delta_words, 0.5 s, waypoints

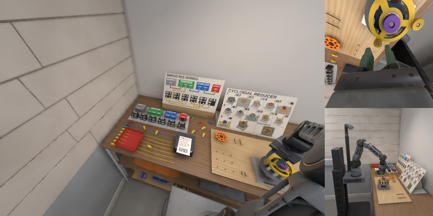R 530 525 235, -1 100 -1, 42 -1 -91, 31. Base. Head 18 42. Camera 697, 0 67 74, 100 0 0

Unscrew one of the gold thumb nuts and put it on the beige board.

R left 1 down 9 away 5 cw 2 B500500500
